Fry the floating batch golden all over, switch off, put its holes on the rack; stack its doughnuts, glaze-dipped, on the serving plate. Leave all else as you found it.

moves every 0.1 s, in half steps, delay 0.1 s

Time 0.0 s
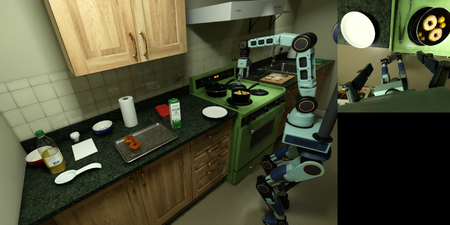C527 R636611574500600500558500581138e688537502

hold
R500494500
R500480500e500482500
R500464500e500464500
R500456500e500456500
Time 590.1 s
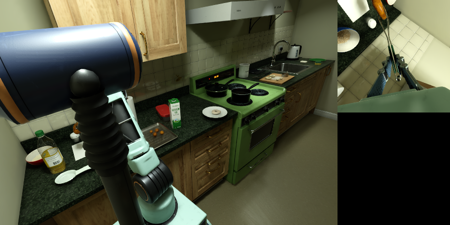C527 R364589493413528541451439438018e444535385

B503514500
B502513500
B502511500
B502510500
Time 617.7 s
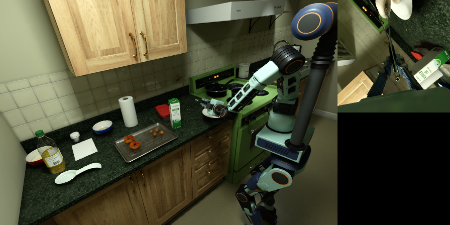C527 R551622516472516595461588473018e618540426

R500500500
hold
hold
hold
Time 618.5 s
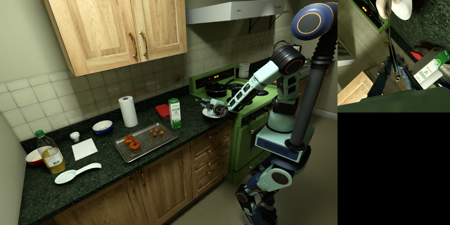C527 R551622516472516595461588473018e618540426

hold
hold
hold
hold
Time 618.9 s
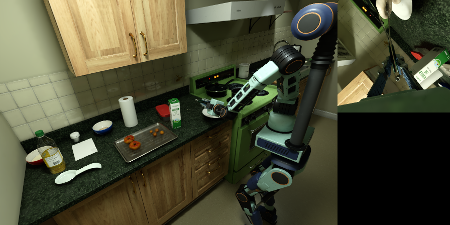C527 R551622516472516595461588473018e618540426

hold
hold
hold
hold
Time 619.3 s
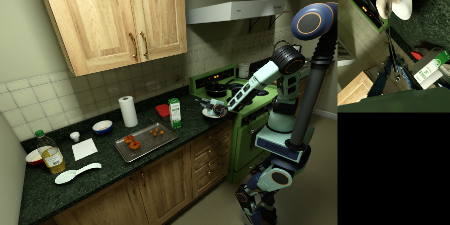C527 R551622516472516595461588473018e618540426

hold
hold
hold
hold
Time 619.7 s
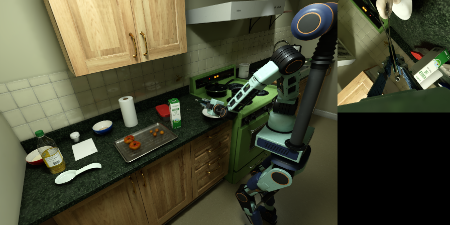C527 R551622516472516595461588473018e618540426

hold
hold
hold
hold
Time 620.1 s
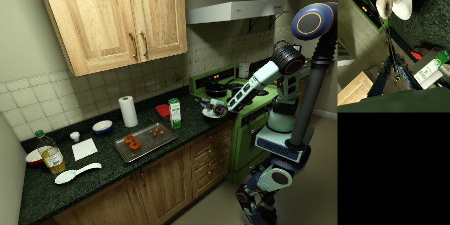C527 R551622516472516595461588473018e618540426

hold
hold
hold
hold
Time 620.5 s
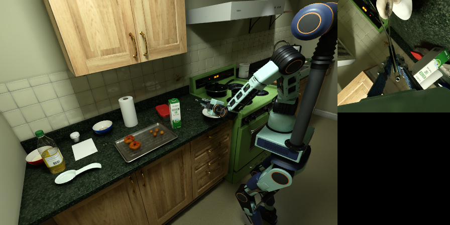C527 R551622516472516595461588473018e618540426

hold
hold
hold
hold
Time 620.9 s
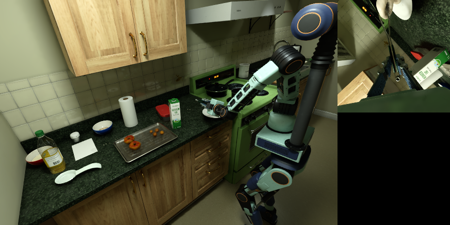C527 R551622516472516595461588473018e618540426

hold
hold
hold
hold
